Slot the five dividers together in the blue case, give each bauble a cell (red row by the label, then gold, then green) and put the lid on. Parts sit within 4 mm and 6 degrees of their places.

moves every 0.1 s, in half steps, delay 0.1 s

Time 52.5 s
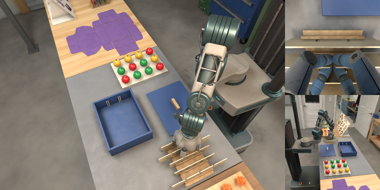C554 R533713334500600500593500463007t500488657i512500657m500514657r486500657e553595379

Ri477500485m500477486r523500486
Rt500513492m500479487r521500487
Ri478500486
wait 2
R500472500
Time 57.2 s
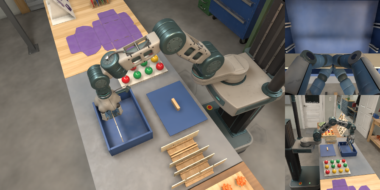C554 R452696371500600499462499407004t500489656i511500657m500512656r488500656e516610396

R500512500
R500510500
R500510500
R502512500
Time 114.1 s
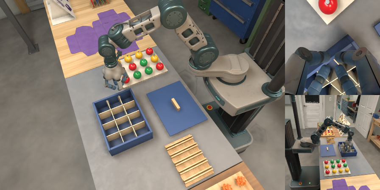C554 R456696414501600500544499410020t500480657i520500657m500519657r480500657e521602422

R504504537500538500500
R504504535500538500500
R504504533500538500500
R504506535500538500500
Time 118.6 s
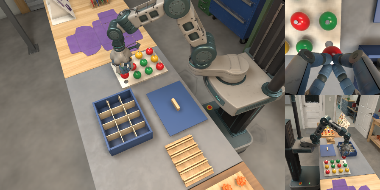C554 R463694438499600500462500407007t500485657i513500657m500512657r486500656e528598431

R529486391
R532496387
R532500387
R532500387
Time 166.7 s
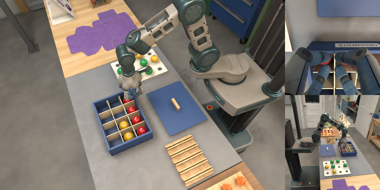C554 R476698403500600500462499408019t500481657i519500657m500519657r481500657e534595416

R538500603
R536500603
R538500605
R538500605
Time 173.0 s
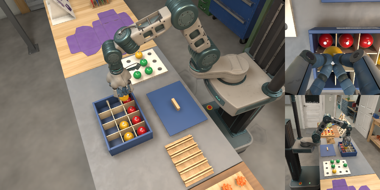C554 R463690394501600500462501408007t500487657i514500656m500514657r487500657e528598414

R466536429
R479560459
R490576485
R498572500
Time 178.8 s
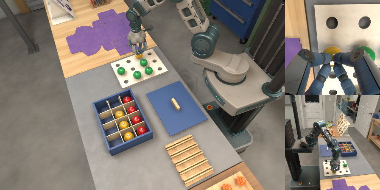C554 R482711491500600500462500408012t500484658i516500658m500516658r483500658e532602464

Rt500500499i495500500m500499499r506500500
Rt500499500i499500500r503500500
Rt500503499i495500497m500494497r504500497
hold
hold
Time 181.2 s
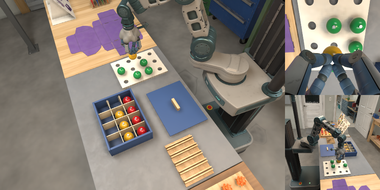C554 R473689466500600500462500408006t500487657i513500657m500512657r487500657e537595447

R463500389
R465500389
R463500391
R463502391
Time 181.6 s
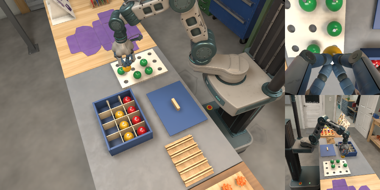C554 R465689443500600500461500408006t500487657i513500657m500512657r487500657e531596436

R465500389
R465500391
R465500393
R464504397
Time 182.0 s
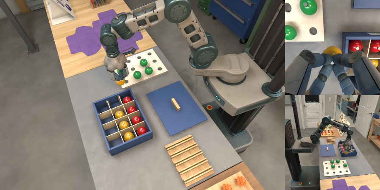C554 R457689419500600500462500408006t500487657i513500657m500512657r487500657e525600424

R469518408
R475536424
R485560454
R494576481
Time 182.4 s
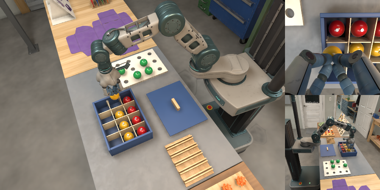C554 R451693400501600500462501408006t500487657i513500657m500512657r487500657e517606413

R500572498
R500556502
R500538502
R500522502
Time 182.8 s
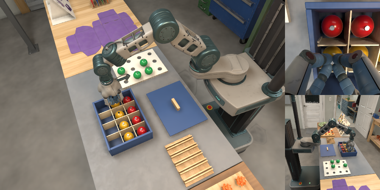C554 R450708397501600500462500408006t500487657i513500657m500512657r487500657e513610411

hold
R502502500
hold
hold
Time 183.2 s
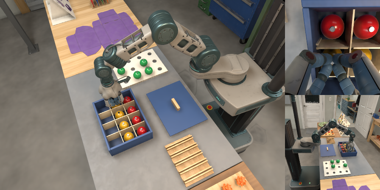C554 R450710397500600500462500408006t500487657i513500657m500512657r487500657e512611411

Rt500501499i498500499m500498499r501500499
R500500500t500501500i499500500m500500499r499500500
Rt500498500i502500500m500502500r498500500
Rt500496500i504500500m500504500r496500500
Rr497500500
Ri503500500m500503500
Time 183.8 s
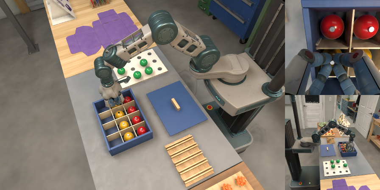C554 R450710397500600500462500408012t500484657i515500658m500515657r484500657e512611411

R500496500t500497500i503500500m500504500r497500500
R500474500i503500500
R502452504
R515442528
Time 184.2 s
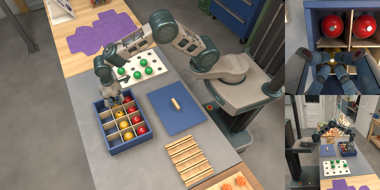C554 R450707397500600500462500408019t500481657i519500658m500519657r481500657e513610411

R528448554
R539468577r500500501
R544488588
R547498592
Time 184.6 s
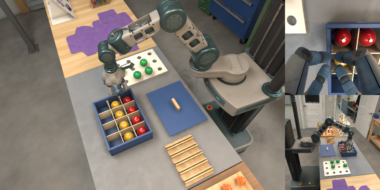C554 R456698410500600500462500408020t500480657i520500658m500519657r481500657e520603418

R549500595
R549504595
R547506592
R547510590
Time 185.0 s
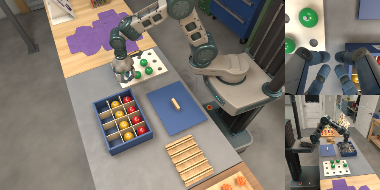C554 R467699429500600500462500408020t500480657i520500658m500519657r481500658e528598429

R546512588e528492552
R536512573
R526510551
R513506524
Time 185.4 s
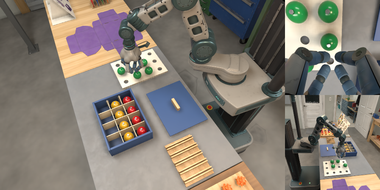C554 R475701446500600500462500408020t500480657i520500658m500519657r481500658e534595439

R505502509
hold
hold
R510520503
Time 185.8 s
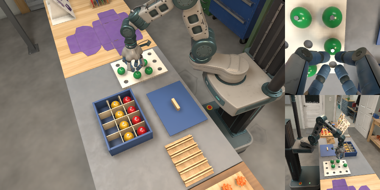C554 R476702448500600500462500408020t500480657i520500658m500519657r481500658e535595441

R519540508
R515546508
R506538503
R502522500
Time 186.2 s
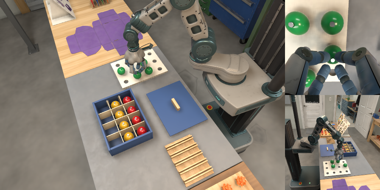C554 R479709449500600500462500408020t500480657i520500658m500519657r481500658e533596442

hold
hold
hold
Rt500504501i495500500m500496501r506500500
hold
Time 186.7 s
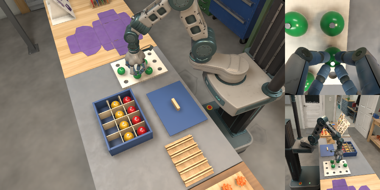C554 R479711450500600500462500408020t500480657i520500658m500519657r481500658e532597442

Rt500505500i495500500m500495500r506500500
Rt500506499i494500499m500494499r501500499
R500502500t500506499i499500499m500493499r501500499
Rt500502500i498500499m500498499r503500499
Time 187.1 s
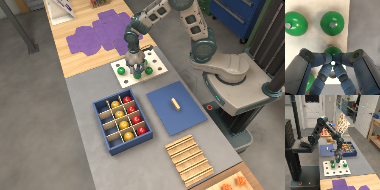C554 R479711450500600500462500408010t500486658i515500658m500516658r485500659e532597442

Rt500502498i496500498m500495497r506500498
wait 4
R500502500
R500500500
R500498500
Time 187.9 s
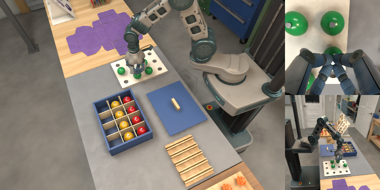C554 R479710450500600500462500408007t500487657i514500657m500514657r487500657e532597442

R502492500
R500470500
R500444498
R496420483
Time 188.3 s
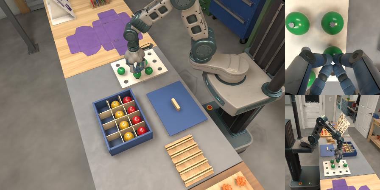C554 R479706450500600500462500408007t500487657i514500657m500513657r488500657e534596442

R490410463
R484432432
R477462407
R473484392
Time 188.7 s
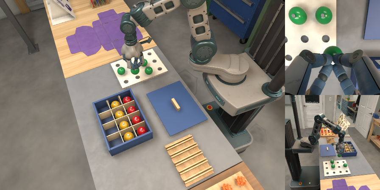C554 R477691440500600500461500408007t500487657i514500657m500513657r488500657e541593437

R473494388
R475500390
R475502390
R475500390
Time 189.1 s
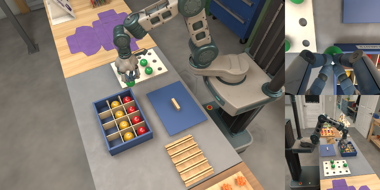C554 R471689416500600500461500408007t500487657i514500657m500513657r488500657e537594426

R475500390
R475500390
R473500390
R473500390
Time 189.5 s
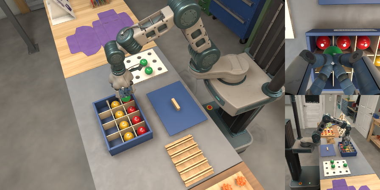C554 R465689393501600500462501408007t500487657i514500657m500513657r488500657e530597414

R475500392
R475500392
R475500392
R475502392
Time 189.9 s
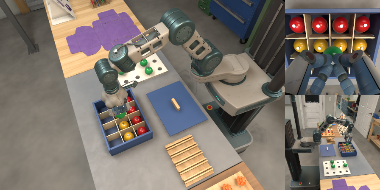C554 R460689370501600500461501408007t500487657i514500657m500513657r488500657e523603400

R475504394
R477518407
R481536423
R489560454
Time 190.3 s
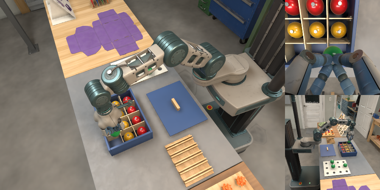C554 R455692348501600501462501408007t500487657i514500657m500513657r488500657e517614385

R496576483
R498572498
R498556502
R500538502
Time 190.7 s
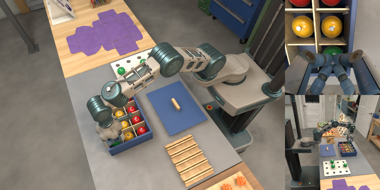C554 R454706344501600500462501408007t500487657i514500657m500513657r488500657e513622380

R500522502
R500508500
R500502500
hold
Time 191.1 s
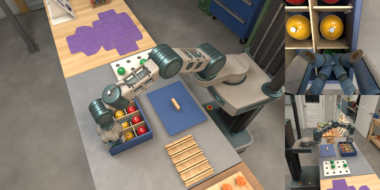C554 R454710344500600500462500408007t500487657i514500657m500513657r488500657e513624380

hold
Ri498500499m500499499r502500499
R500500500t500501500i500500501m500501500r500500499
Rt500498500i502500500m500502500r498500500
Rt500496500i503500500m500503500r497500500
hold
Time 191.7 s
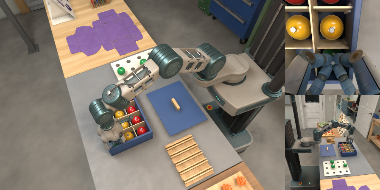C554 R454710344500600500462500408009t500486657i515500658m500515657r486500657e513624380

Ri502500500r497500500
R500494502t500497500i503500500m500503500r496500500
R500470502i503500500r496500500
R499446508t500498501
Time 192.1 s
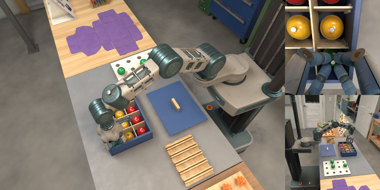C554 R454709344500600500462500408016t500482657i518500657m500518657r483500657e513623380

R499440538t500499501
R499452574
R498474602
R497490610
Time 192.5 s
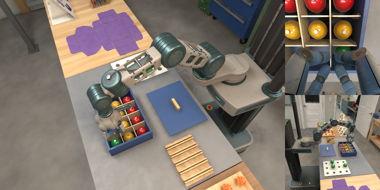C554 R453699355500600500462500408019t500481658i519500657m500519657r481500657e515616386

R496498612
R498500615
R498500617
R498500617
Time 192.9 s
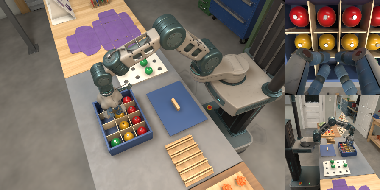C554 R453698379500600500462500408019t500481658i519500657m500519657r481500657e517609400

R498500615
R496500614
R496498614
R498500615
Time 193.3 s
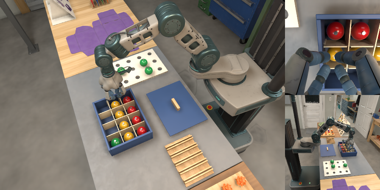C554 R453698404500600500462500408019t500481658i519500657m500519657r481500657e518605414

R498500615
R496500614
R496502614
R498506615
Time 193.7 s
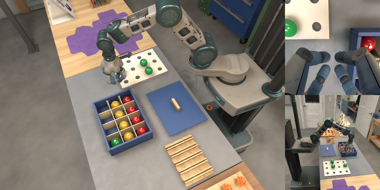C554 R452698428500600500462500408019t500481658i519500657m500519657r481500657e518604427

R498510615
R497512610
R497514590
R498512564
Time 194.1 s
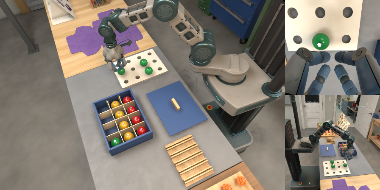C554 R452700452500600500462500408019t500481658i519500657m500519657r481500657e517606440

R500506534
hold
hold
hold
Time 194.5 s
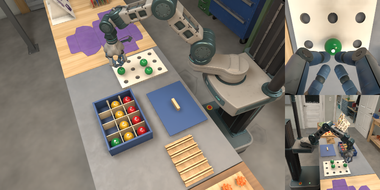C554 R452702459500600500462500408019t500481658i519500657m500519657r481500657e517608445

hold
R510520501
R518540504
R516546504
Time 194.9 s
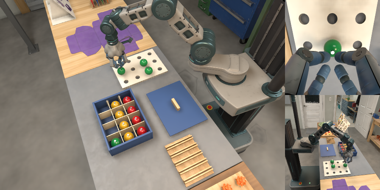C554 R453704459500600500462500408019t500481658i519500657m500519657r480500657e517608444

R506538501
R500522500
hold
hold
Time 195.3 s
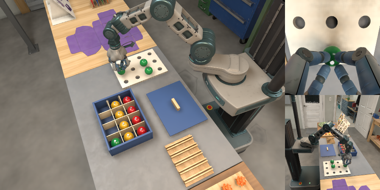C554 R454711459500600500462500408019t500481658i519500657m500519657r480500657e515610445

hold
Rt500505500i495500500m500496500r505500500
hold
Rt500506500i495500500m500496500r505500500
Rt500500499i495500500m500496500r505500500
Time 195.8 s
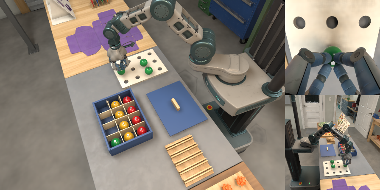C554 R454711459500600500462500408012t500484658i516500658m500516657r484500657e515610445

Ri500500499m500496500r505500500
Rt500502499i498500499m500499500r501500500
Rt500504499i495500497m500498498r503500497
Ri495500498r502500497
